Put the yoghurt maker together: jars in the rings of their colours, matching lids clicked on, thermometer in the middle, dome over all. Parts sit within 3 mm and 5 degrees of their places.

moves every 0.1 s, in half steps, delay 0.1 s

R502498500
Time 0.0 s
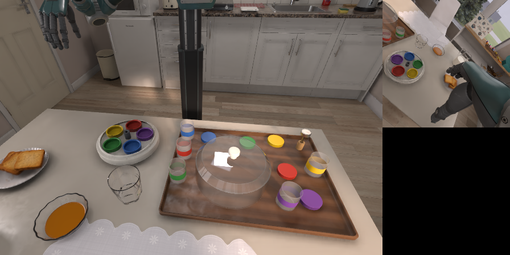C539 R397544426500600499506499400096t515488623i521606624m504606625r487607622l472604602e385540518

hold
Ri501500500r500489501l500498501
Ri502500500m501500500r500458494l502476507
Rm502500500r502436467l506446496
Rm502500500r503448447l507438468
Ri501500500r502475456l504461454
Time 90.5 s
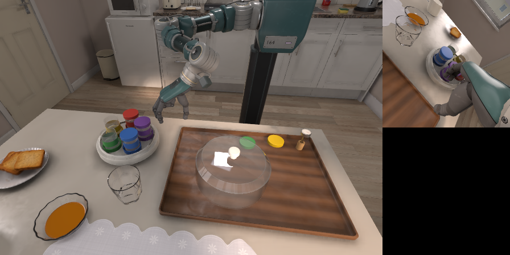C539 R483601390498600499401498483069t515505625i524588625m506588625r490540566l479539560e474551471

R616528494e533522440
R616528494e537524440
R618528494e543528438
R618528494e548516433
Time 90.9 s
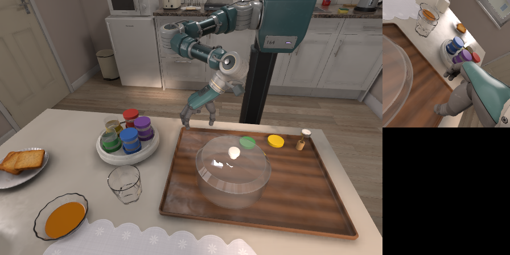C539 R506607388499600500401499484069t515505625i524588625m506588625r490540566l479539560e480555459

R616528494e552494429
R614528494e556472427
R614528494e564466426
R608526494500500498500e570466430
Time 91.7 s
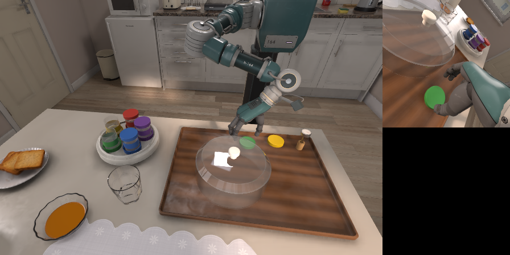C539 R545617385500600500401500484069t515505625i524588625m506588625r490540566l479539560e504549433

R510502501
hold
hold
hold
R502510502
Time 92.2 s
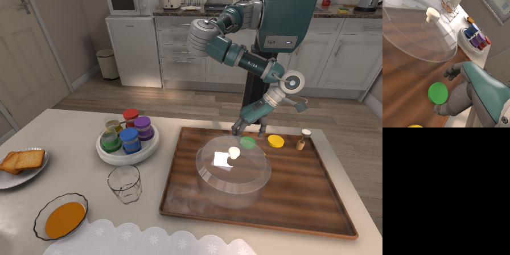C539 R548618385500600500401500484069t515505625i524588625m506588625r490540566l479539560e507547431

R502520504
R502528506
R504528504t500502500i500497500m500497500
R502524504t500508500i500492500m500492500
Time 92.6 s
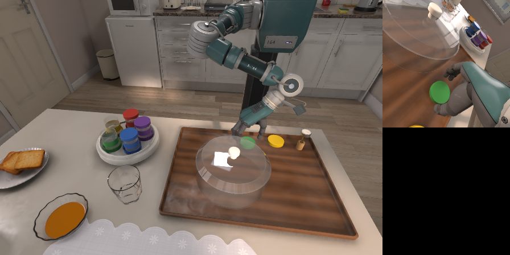C539 R548621385500600500401500484069t515505625i524588625m506588625r490540566l479539560e508549431

R502516502t500511500i500488500m500488500
Rt500511500i500490500m500493500
Rt500498500i500495500m500499500
Rt500503500i499500500m500499500
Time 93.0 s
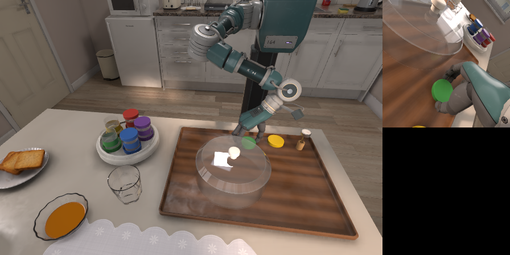C539 R549625385500600500401500484053t515511625i524579626m506580625r490540566l479539560e508551430

Rt500508499i499498499m500497499r500500498l500500498
Rt501514499i499496500m500494499r500500497
Rt501512499l501500497
R502500502t501512499i499493500m500493499r500500497
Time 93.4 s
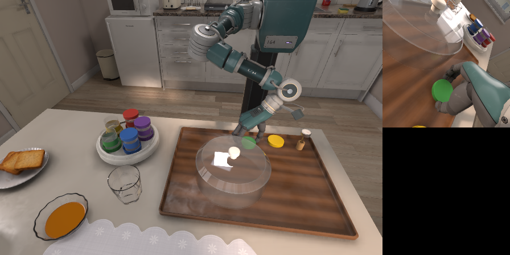C539 R549625385500600500401500484053t515512624i524579625m506580625r490540564l479539558e508551430

Ri499493499r500500497l501501497
hold
Rr500500497l500500498
Rl500500498
Rt500512499r500501497l500500498
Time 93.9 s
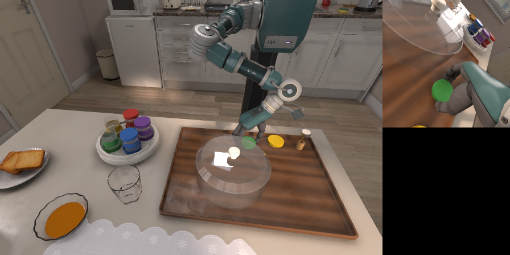C539 R549625385500600500401500484052t515512624i524579625m506579625r490540560l479540554e508551430

R502494500
R502484500r500501498l500501498
R496464500
R488442501e482466509
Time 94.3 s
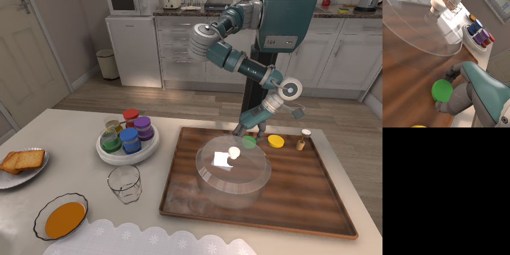C539 R549624385500600500401500484052t515512625i524579625m506579625r490541558l479540553e508551430

R474422501500496500500r499501499l500501499e471450516
R458414500500494500500e463424526
R436420498500492500500e450428541
R418432495500490500500r500502499e441446553
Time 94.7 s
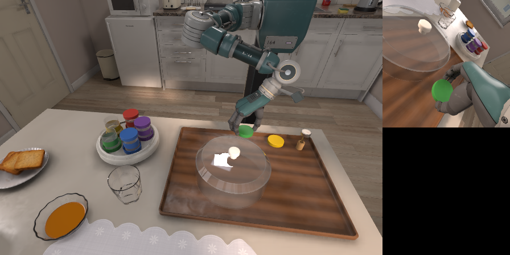C539 R542609385500600500402500481052t515512625i524579625m506579625r490542556l478541551e503541434

R404454495502488502500e435470562
R396472496500486502500
R390486496500486502500
R386492496500484500500
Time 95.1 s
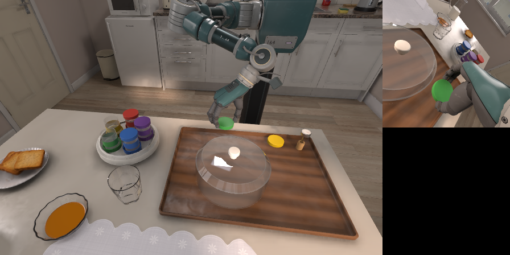C539 R525601384500600500404500473052t515512625i524579625m506579625r490543556l478541551e491533445

R386494494500484500500
R386494494500484502500
R386496494500486502500
R384496494500486500500
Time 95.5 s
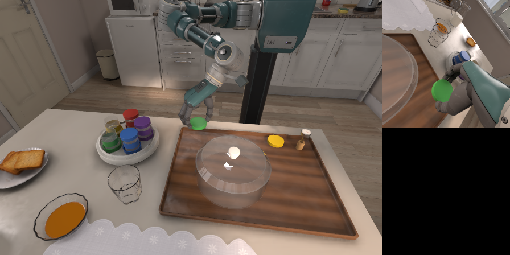C539 R499599382500600500408500462052t515512625i524579625m506579625r490543556l478541551e480534459

R386494494500484500500
R386494496500484502500e477504553
R386494496500484502500e482500545
R386494494498486500500
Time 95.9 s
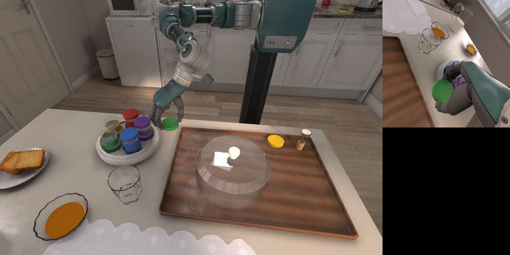C539 R476599381500600501412501452052t515512625i524579625m506579625r490543556l478541551e474536471

R386494494498486500500
R386498494500484500500
R386496494500484502500
R386498494500484502500
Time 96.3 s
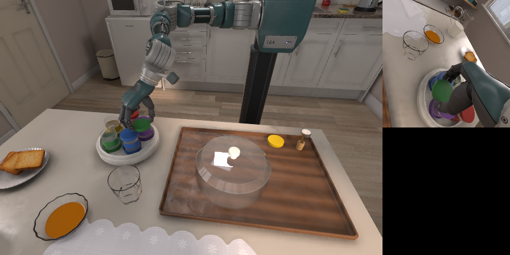C539 R452598380501600501418501443052t515512625i524579625m506579625r490543556l478541551e472538476

R392498496498486502500e503506486
R404498495498488500500e507506476
R428498498500490502500e509506473
R454500499500494502500e509506479
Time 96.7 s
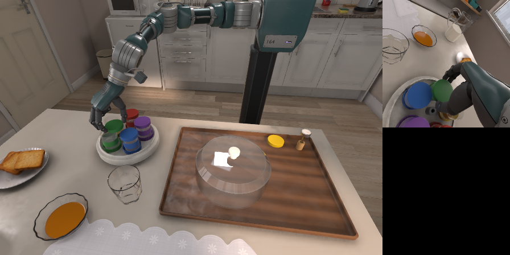C539 R433598379501600500423500437052t515512625i524579625m506579625r490543556l478541551e473539475

R476498499498496502500
hold
hold
hold
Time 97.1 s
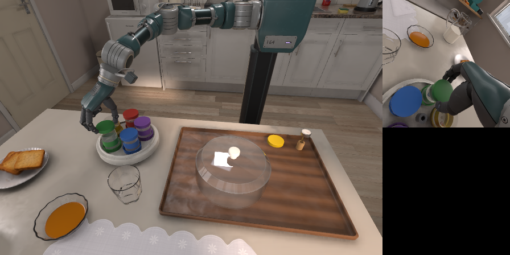C539 R426598378500600500425500434052t515512625i524579625m506579625r490543556l478541551e473539472

hold
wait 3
R506506502498500500500
R506514500496500500500
R506520500496500500500
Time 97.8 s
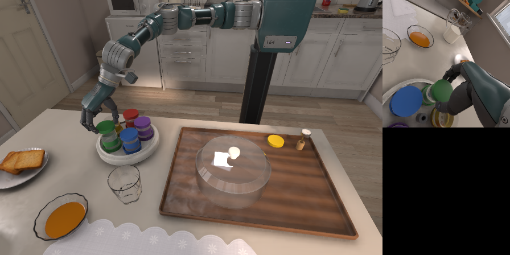C539 R426599378500600499425499434052t515512625i524579625m506579625r490543556l478541551e473540473

R504520500496500500500
R504518502
R504514502t501509499i500496499m500495499
R504508502t500503500i500499500m500498500
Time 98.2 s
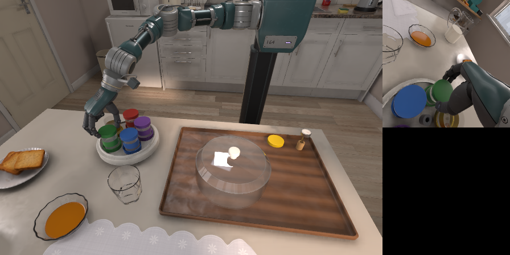C539 R426603377500600497425498434052t515512625i524579625m506579625r490543556l478541551e473541473

R502504502t500499500i500501500m500501500
R502502502t500499500i500501500m500502500
Rt500498500i500502500m500502500
Rt500498500i500503500m500503500
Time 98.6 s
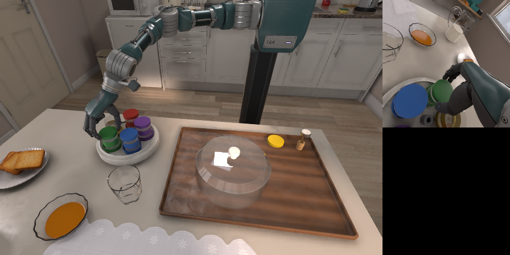C539 R426605377500600497425498434055t515510625i524580625m506581625r490543556l478541551e473542473

Rt500495500i500507500m500506500r500499501l500499501
Ri500507500m500507500r500499502
Rt500497500m500505500r500498506l501498505
Rr500499504l501499504
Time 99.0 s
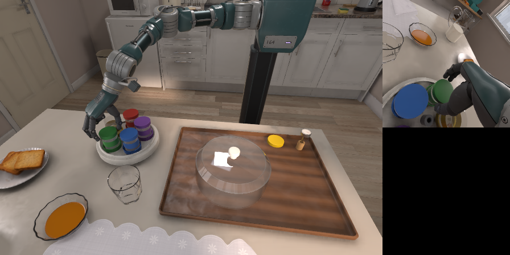C539 R426605377500600497425498434063t515507625i524585625m506585625r490543556l478541551e473542472

R506492502r500498507
R510482503r500499505l500500502
R526470505500502500500
R546462505500504500500r500500502l500500502
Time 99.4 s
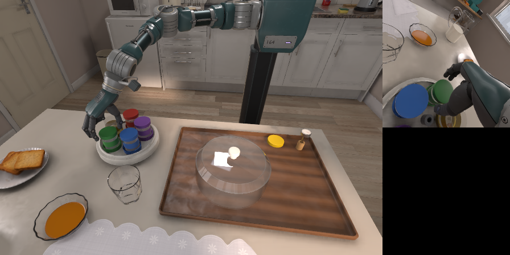C539 R427604377500600497425498434068t515505624i524588625m506588625r490540564l478540556e473542473

R572464506500508500500
R597474507500510500500l500500502
R613488508502510500500e499484510
R621498509502510500500
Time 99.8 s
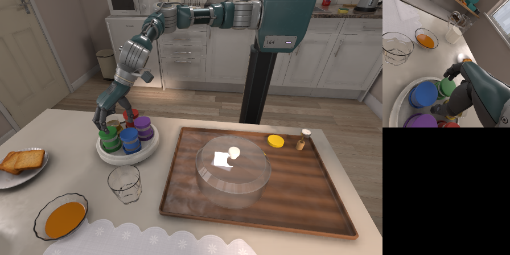C539 R439598378499600497422498438068t515505625i524588625m506588625r490540566l478539558e472539477

R625504509502510500500l501500501
R625508509500512498500
R625508507500512498500
R623508507500512498500e512496465
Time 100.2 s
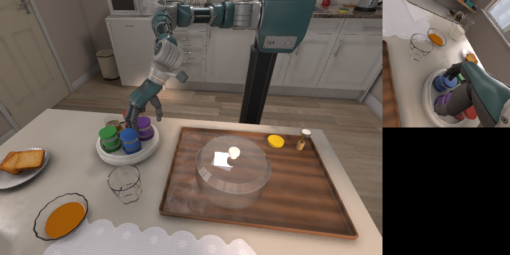C539 R463598380499600497418498444068t515505625i524588625m506588625r490540566l479539559e472537477

R625506507502510500500e518488455
R625506509502510500500
R625506509500510498500
R623508509500512498500
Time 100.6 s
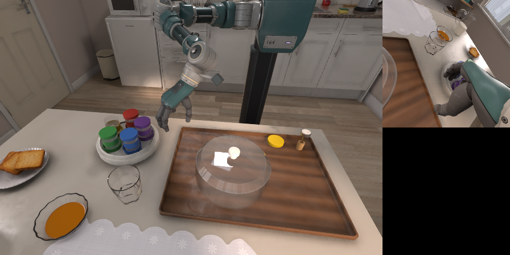C539 R488600381499600498413498450068t515505625i524588625m506588625r490540566l479539559e475536469

R623506507500512498500e538492432
R625508509502512500500
R625506509502510500500
R625508509502510500500
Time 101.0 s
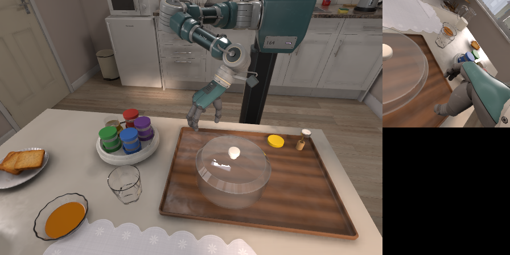C539 R509601382500600498410499456068t515505625i524588625m506588625r490540566l479539559e482535456

R623510507500512500500e564504424
R621514509500512500500e574506424
R619522508500510498500e576514430
R619532508500510498500e580530433
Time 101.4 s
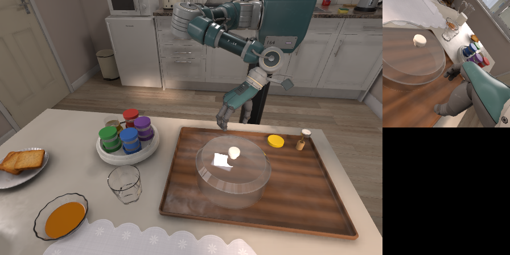C539 R536603384499600499406499465068t515505625i524588625m506588625r490540566l479539559e495536440

R617540508500510498500e589520437
R615544510500510500500e599510440
R607542508500510500500e599518448
R597538507500510500500e588532459
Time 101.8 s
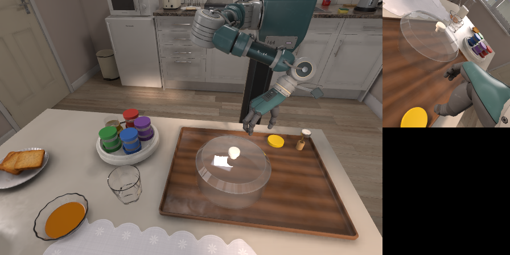C539 R559611385500600499404500471068t515505625i524588625m506588625r490540566l479539559e513539427

R576532506e567532474
R552522505500504500500e549520483
R528510502
R512504503
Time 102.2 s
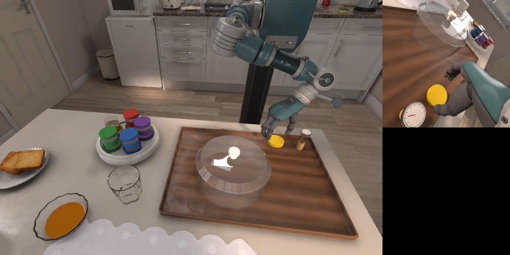C539 R574617386500600499403500476068t515505625i524588625m506588625r490540566l479539559e528545421

hold
hold
hold
hold
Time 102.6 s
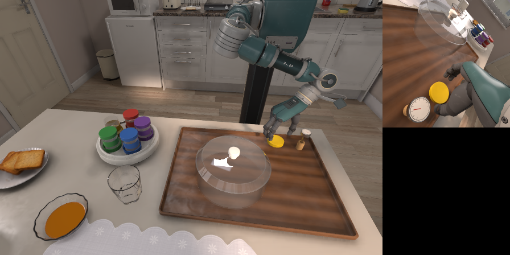C539 R576618387500600500403500477068t515505625i524588625m506588625r490540566l479539559e529545421

hold
R500498500
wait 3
R498510504
R496522506
R496530506
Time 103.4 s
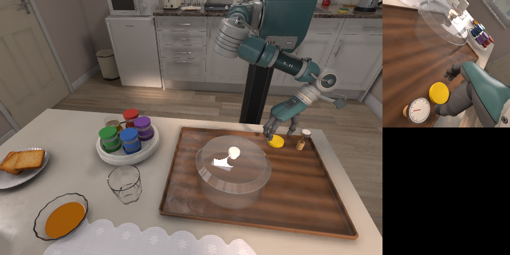C539 R576619386500600499403500477068t515505625i524588625m506588625r490540566l479539559e529545421

R500528504t500502500i500497500m500497500
R502522502t500508500i500492500m500492500
R502516502t500512500i500488500m500488500
R500508502t500511500i500495500m500490500
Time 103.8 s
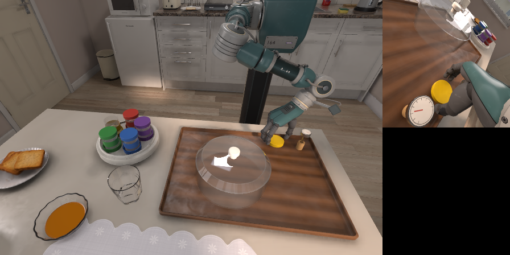C539 R575624387500600500403500477063t515507625i524585625m506586625r490540566l479539559e529549421

Rt500498500i500495500m500499500
Rt500503500i499499500m500499500
Rt500508500i499497500m500497499r500500498l500500498
Rt501514499i499497500m500495499r500500497
Rt501512499i500496500l501500497
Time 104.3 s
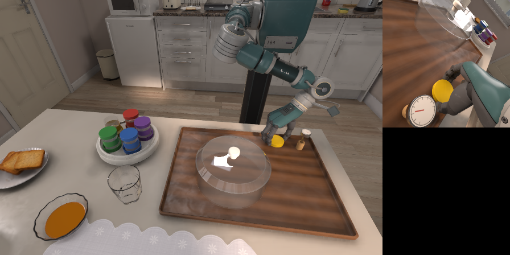C539 R575625387500600500403500477054t515511625i524579626m506580626r490540566l479539559e529549421

Rt501512498i500494499m500493498r500500497
Ri499493499r500500497l501501498
Ri499493499l500500498
Rm500494499r500500497l500500498
hold
R502492502t500513499i499495499r500501497l500501498
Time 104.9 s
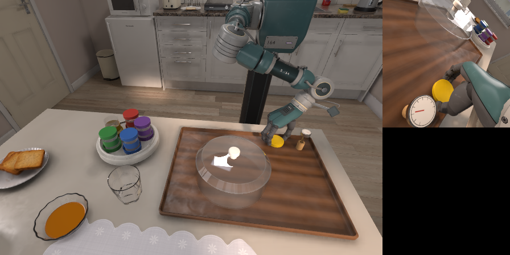C539 R575625387500600500403500477052t515512624i524578625m506579625r490540560l479540555e529549421

R502482502
R498464502
R490446501500502500500i500494500r500501498l500501498e486462503
R472436502500504500500
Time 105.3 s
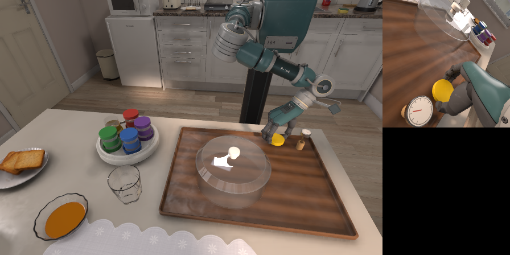C539 R575623387500600500403500477052t515512624i524579625m506580625r490541558l479541553e528548421

R448438505500508500500e457442516
R420454506502510500500r499501499e433460528
R400468507502512500500e418474539
R388480508500514500500e410488547
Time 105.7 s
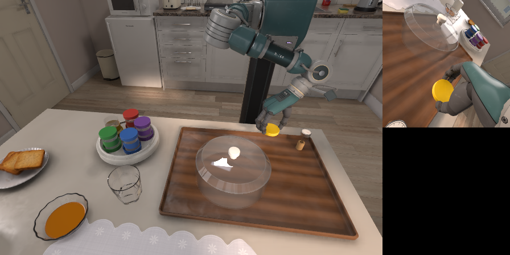C539 R565611388500600500402500481052t515512624i524579626m506580625r490542556l478542551e520538424

R384484508500514500500e417488551
R384484508500514500500e423484554
R384484508500514502500
R384484508500514502500
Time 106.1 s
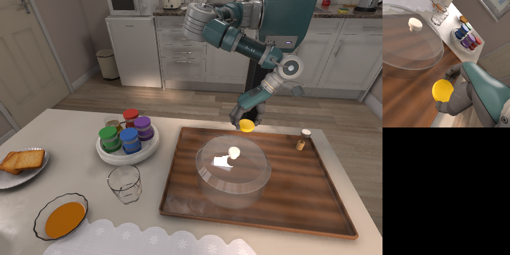C539 R545608389501600500401501489052t515512624i524579626m506580625r490542556l478542551e502535434

R384484508500514502500
R382484508500514500500
R382484508500514500500e447494563
R384484508500516502500e455494559
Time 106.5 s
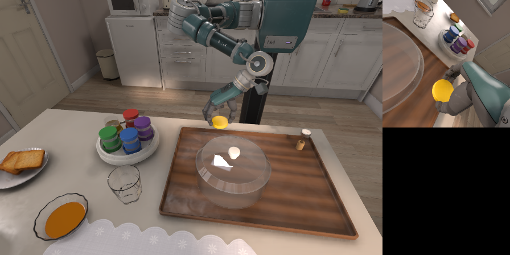C539 R519604390500600500400500500052t515512624i524578626m506580625r490542556l478542551e489534447

R386484506500514502500e463494554
R384484508500514502500
R384482508500514500500
R384482508500514500500
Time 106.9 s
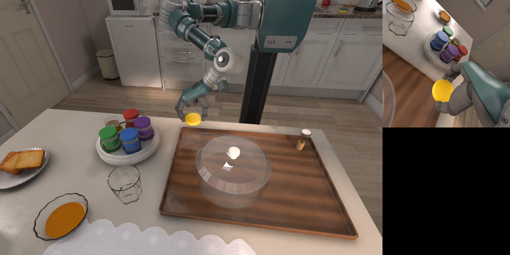C539 R495602392500600500400500510052t515512624i524579626m506580625r490542556l478542551e481533459

R384484506500514502500e480500539
R384488508500514502500e486502529
R384490508498514502500e487502527
R382494508500514502500e491506521
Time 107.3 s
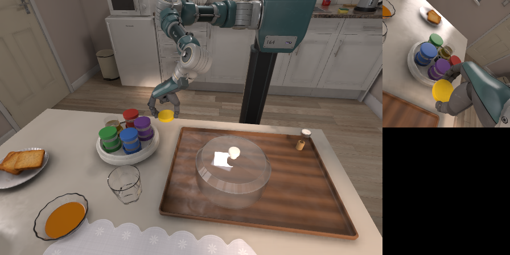C539 R474599393501600500402501518052t515512624i524579626m506580625r490542556l478542551e476533467

R382496508500514502500e496504508
R384498508500514502500
R386498508498516502500
R392500508498514502500
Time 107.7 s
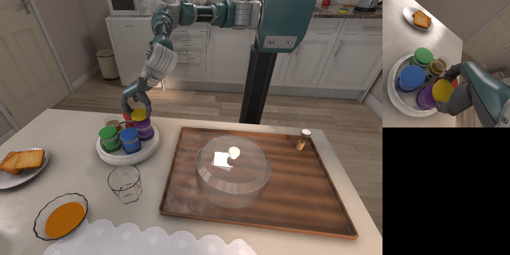C539 R450599394501600501404501528052t515512624i524579626m506580625r490542556l478542551e475534469

R404500507500512502500
R424498504500508502500
R450498503500506502500
R476498501
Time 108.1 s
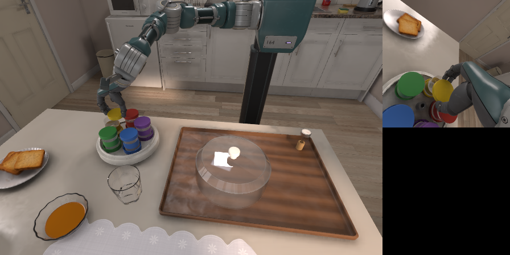C539 R429599396501600500407500537052t515512624i524579626m506580625r490542556l478542551e477537465

hold
R502498502
Rt502512499i499494499r500501500
hold
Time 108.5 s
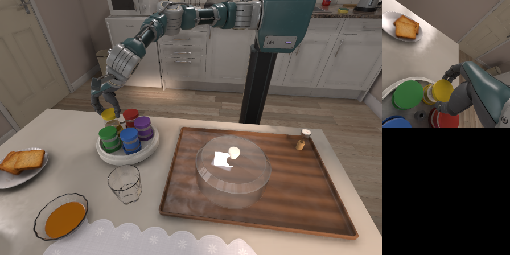C539 R424599396500600500408500538052t515512624i524579626m506580625r490542556l478542551e477537464

hold
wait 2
R504496502
hold
hold
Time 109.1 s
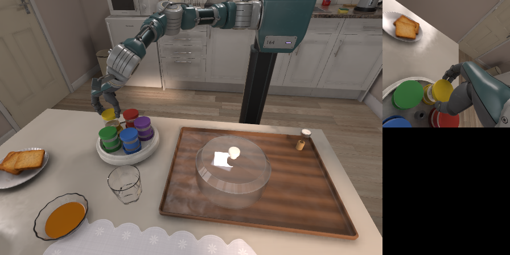C539 R424599396500600500408500538052t516512624i524578625m506580625r490543556l478542551e477537464

Rt499512499
hold
R502500502
R500508502498500502500
R498516502496500502500
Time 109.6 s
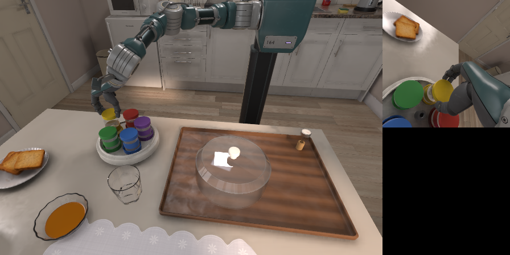C539 R424599396500600500408500538052t515512624i524578625m506580625r490543556l478542551e477537464

R496520504
R498520504498500502500e502508494
R500516502e504506492
R504514502t501509500i499496500m500496500e504506492
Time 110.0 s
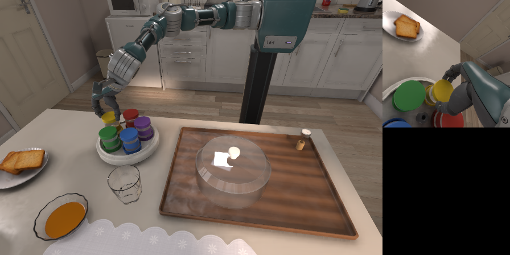C539 R423603396499600499408499538052t515512624i524578625m506580625r490543556l478542551e477539464

R502510502t500503500i500499500m500498500e503508490
R502506502t500499500i500501500m500501500e504506492
Rt500499500i500501500
Rt500498500i500502500m500502500
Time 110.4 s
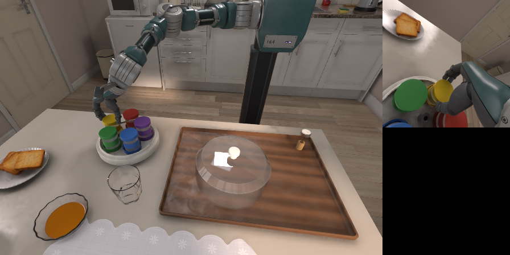C539 R423605396498600498408499538053t515511624i524579625m506580626r490543556l478542551e477539463

Rt500498500i500502500m500503500
Rt500495500i500507500m500506500r500499501l500499501
Ri500508500m500506500r500499502
Rr500498506l501498505
Rr500499504l501499504
